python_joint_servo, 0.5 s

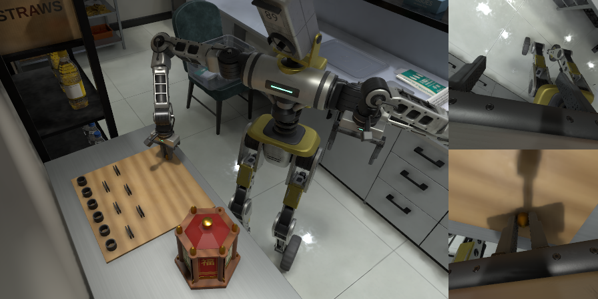R joints 74 93 -116 120 -113 54 33, 250 -404 29, 0 0 -100, 4 -100 0, 19. L joints 111 81 -70 142 126 -110 69, 220 271 354, 0 0 -100, 0 -100 0, 110. Torso joints 468. Base. Camera 1013 260 1010, -64 -33 -69, -48 88 3
right.servo_j([1.290, 1.616, -2.021, 2.096, -1.981, 0.947, 0.571])
right.gripper.move(0.019)
left.servo_j([1.929, 1.411, -1.223, 2.487, 2.193, -1.927, 1.203])
left.gripper.move(0.110)
torso.move(0.468)
base.move(0.000, 0.000, 0.000)

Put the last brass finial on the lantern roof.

right.servo_j([1.306, 1.637, -1.991, 2.131, -1.963, 0.994, 0.567])
right.gripper.move(0.000)
left.servo_j([1.929, 1.411, -1.223, 2.487, 2.192, -1.927, 1.203])
